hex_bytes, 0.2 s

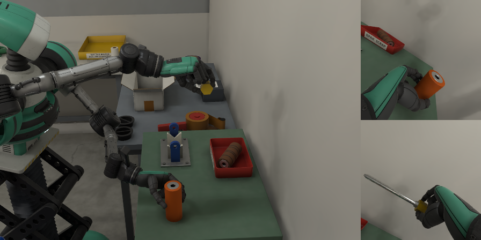R 59 425 958, 58 81 3, 81 -59 4, 9, tips 14 35 122, 14 72 124, 6 45 62, -10 43 56, -22 41 51. L -32 759 890, 50 35 -79, -84 -1 -54, 45, tips 15 -14 125, 24 -74 126, 7 -75 127, -10 -40 66, -21 -39 60. Camera 819, -1 48 88, 100 1 0

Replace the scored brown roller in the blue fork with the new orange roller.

7FF7FF800800800800FFF8008008008008008008008008008008008008008008008008018017FF800800AF180B7327D27F28007ED7F883F7DF8018027E68048007E6
